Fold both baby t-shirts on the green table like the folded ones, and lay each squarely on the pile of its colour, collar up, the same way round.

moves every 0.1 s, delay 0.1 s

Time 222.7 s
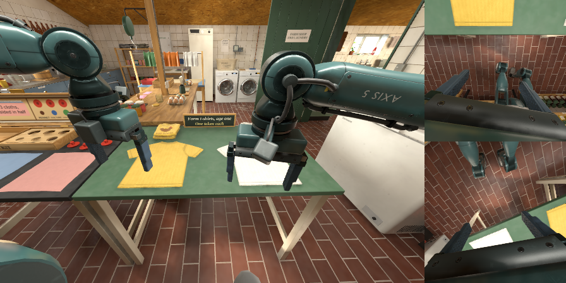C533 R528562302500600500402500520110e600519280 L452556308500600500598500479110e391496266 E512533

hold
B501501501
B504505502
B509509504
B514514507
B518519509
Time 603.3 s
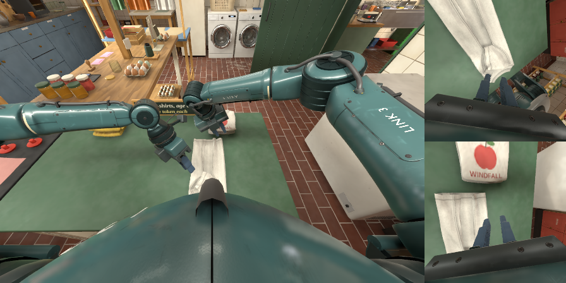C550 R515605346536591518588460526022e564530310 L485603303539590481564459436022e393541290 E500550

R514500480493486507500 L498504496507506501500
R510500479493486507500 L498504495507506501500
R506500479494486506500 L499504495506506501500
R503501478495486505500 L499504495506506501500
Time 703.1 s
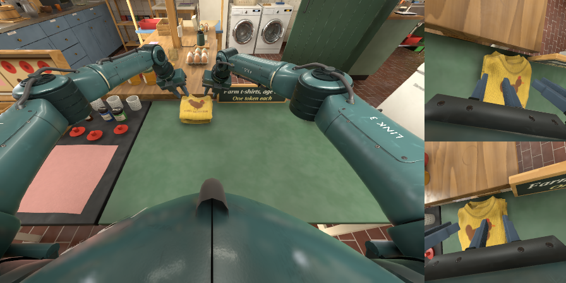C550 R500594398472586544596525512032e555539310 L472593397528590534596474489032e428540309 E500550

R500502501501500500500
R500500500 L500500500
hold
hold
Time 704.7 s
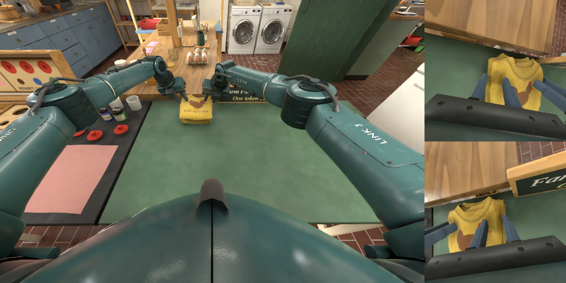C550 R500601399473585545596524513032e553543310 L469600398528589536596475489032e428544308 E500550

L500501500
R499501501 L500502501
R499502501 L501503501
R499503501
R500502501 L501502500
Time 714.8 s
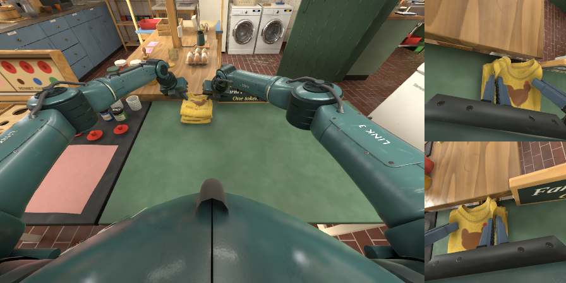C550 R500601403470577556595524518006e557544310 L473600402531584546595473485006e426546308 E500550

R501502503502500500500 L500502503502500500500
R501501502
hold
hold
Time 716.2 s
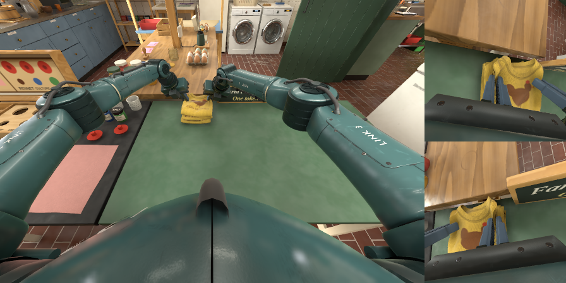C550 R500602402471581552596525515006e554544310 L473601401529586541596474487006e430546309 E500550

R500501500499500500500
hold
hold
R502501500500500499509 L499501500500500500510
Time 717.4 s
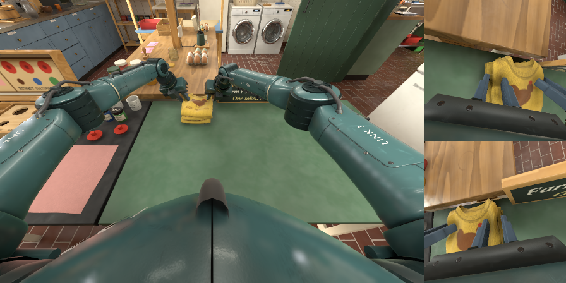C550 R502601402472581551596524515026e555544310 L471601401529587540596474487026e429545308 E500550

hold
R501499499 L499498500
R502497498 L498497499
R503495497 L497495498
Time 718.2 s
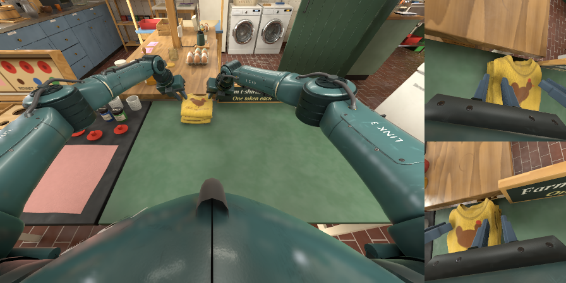C550 R504598400471581551596524515026e562540310 L469597399529587540596474487026e425544307 E500550

R506490493 L495489494
R506488492 L494487494
R508487492 L492486494
R507489492 L493487494
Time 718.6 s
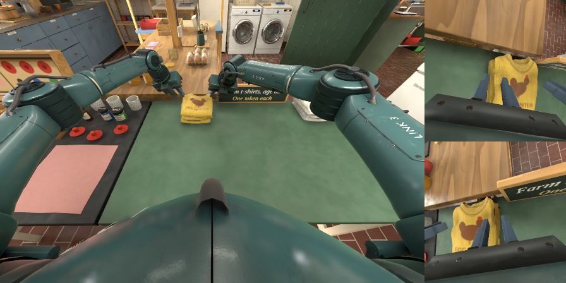C550 R507593397472581551596524515026e569536310 L466591397529587540596474487026e419541306 E500550

R506491494 L495490495e490492496
R503495496 L497494498
L499498499
hold
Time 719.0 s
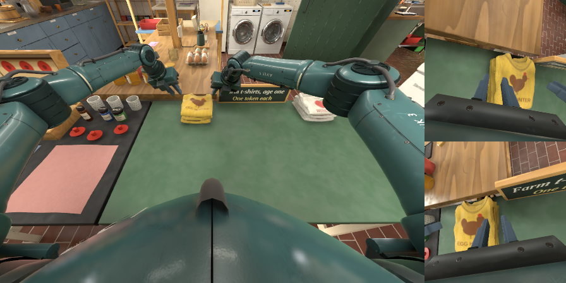C550 R509590395471581551596524515026e573534310 L465589395529587540596474487026e417539305 E500550

hold
R501496496499500500500 L498496496499500500500
R503491491498500499507 L496492491498500501507
R506485484496500499500 L494487484497500501500
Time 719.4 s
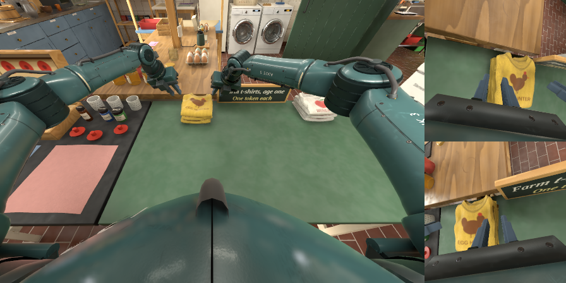C550 R509588393472582550596524514028e574533309 L464587393528588539596474488027e415538304 E500550

R508484478495501498510 L493485479496499502512
R509484475495501498500 L491485476496499502500
R509486473495501498505 L491487474496499502505
R510489473495501498500 L491489473496499502500
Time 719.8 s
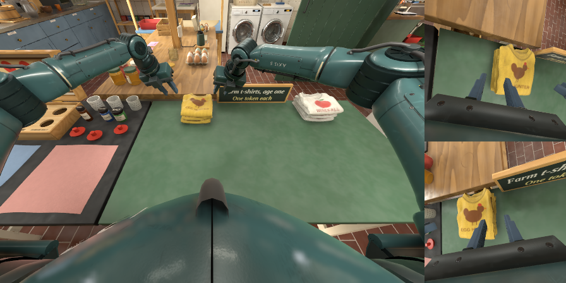C550 R513582383475586545597522511043e582527307 L460581384525590535597477490044e407534300 E500550

R511491472494501497505 L492491472496499502505e481489487
R512492472494501497500e516486492 L492493472496500502500
R512493472495501498505 L491494472495500503505
R512494472495501498500 L491494472496499503500
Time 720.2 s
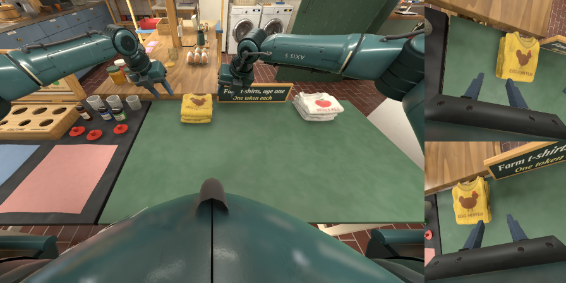C550 R518578372479590539598520508054e589521304 L456578372522593530598480492054e399530295 E500550

R513496471495501498500 L492496472496499502500
R513495472495501498500 L492496472496500502500
R513496473496500498506 L493497473496500502506
R510498478496500498500 L494498478
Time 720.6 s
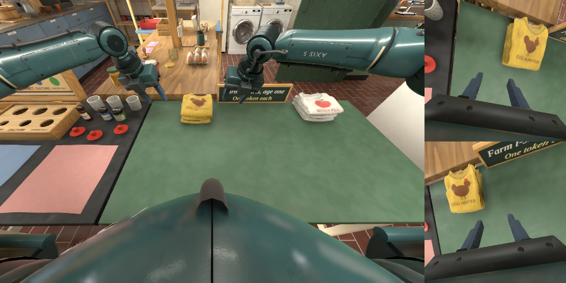C550 R524576360482593533598517506060e597518299 L453576360518595525598483494060e393529290 E500550

R507499484 L495499484498500501500
R503499491 L497499492
R501500497 L500500497
hold
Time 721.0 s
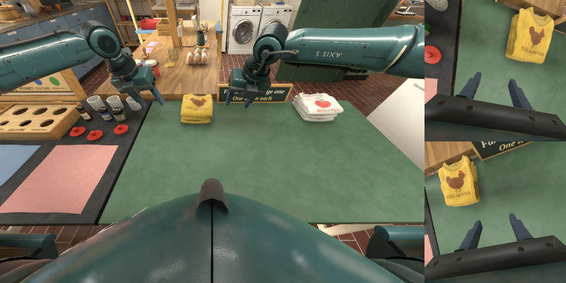C550 R525575355483593531598517505059e599518298 L451575355517596524598484495060e390529287 E500550

hold
hold
hold
hold
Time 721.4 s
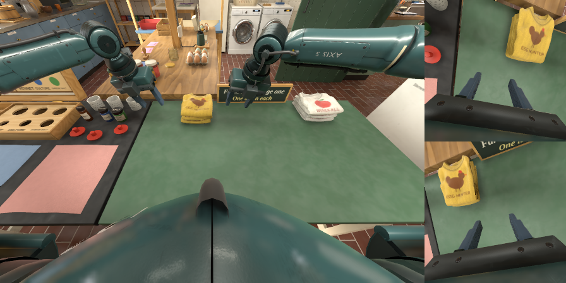C550 R525575355483593531598517505059e599518298 L451576355517596523598484495060e390529287 E500550

hold
hold
hold
hold
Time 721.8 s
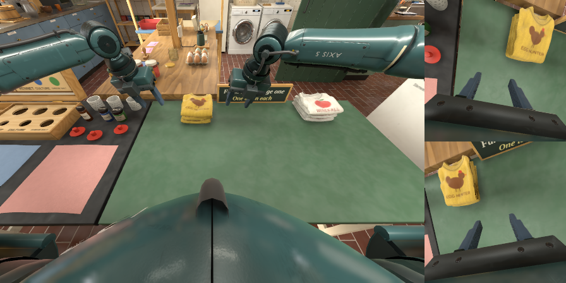C550 R525576355483593531598517505059e599518298 L451576355517596523598484495060e391529287 E500550

done
